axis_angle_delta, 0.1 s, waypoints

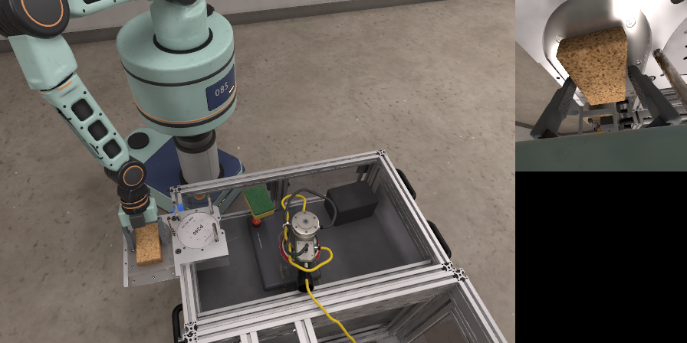R 232 -471 46, 25 -24 -94, 71 71 0, 73. Camera 722 -705 939, -33 53 -78, 85 53 0

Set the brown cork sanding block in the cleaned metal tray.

position: -0.1 0.1 0.3; rotation: 0.34 0.09 0.93 0.5
